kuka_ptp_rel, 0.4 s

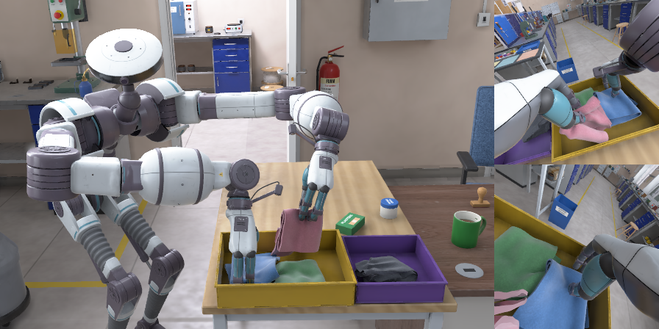R joints 136 35 -104 97 68 -95 117, 827 -162 45, -5 7 -100, 57 -81 -8, 37, tips 22 30 153, 29 86 155, 5 87 155. L joints 130 34 -86 78 109 -60 0, 874 23 159, -21 -20 -96, -69 72 0, 4, tips 26 -40 155, 29 -65 156, 6 -63 153. Torso joints 279. Base. Camera 1523 -931 757, -62 69 -37, 75 66 -3

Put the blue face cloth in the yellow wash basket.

R: PTP_REL {A1 1.69, A2 0.92, A3 -0.55, A4 1.35, A5 0.16, A6 1.05, A7 0.36}
R: GRIP(36.5)
L: PTP_REL {A1 0.25, A2 0.03, A3 0.07, A4 0.07, A5 0.02, A6 -0.14, A7 0.11}
L: GRIP(0.2)
SET_torso({t1 -2.3})
